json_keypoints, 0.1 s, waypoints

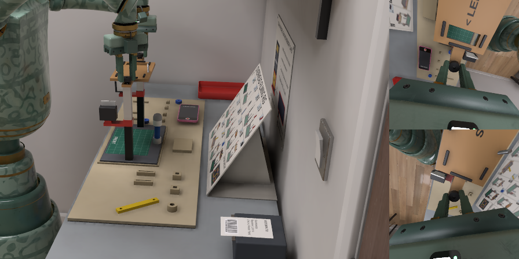R 418 -111 277, 2 0 -100, 83 55 2, 25. L 419 146 277, 2 0 -100, -100 -5 -2, 25. Base. Camera 655 -1549 741, -3 92 -39, 100 5 4
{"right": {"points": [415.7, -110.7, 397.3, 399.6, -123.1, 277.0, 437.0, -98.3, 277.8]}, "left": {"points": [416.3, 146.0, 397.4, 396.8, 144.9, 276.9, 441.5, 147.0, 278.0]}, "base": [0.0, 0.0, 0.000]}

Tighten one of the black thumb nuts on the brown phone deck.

{"right": {"points": [415.9, -109.9, 395.9, 400.8, -111.6, 275.5, 435.7, -109.0, 276.2]}, "left": {"points": [416.1, 146.1, 398.3, 402.4, 153.9, 277.9, 435.4, 137.1, 278.8]}, "base": [0.2, -0.7, 0.000]}
